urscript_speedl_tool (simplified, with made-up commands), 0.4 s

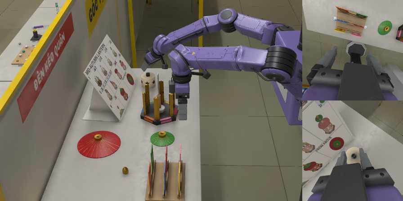R -75 1124 2095, -42 81 41, 70 0 71, 42. L 69 912 1363, 0 100 0, 2 0 100, 94. Base. Camera 1239, -3 54 84, 100 5 0

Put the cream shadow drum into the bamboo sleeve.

right: speedl(in_tool([-0.043, 0.000, 0.058, 0.00, 0.00, 0.00]), a=5)
right: rq_move(142)
left: speedl(in_tool([0.000, 0.000, 0.000, 0.00, 0.00, 0.00]), a=5)
left: rq_move(0)
set_base([0.000, 0.000, 0.000])
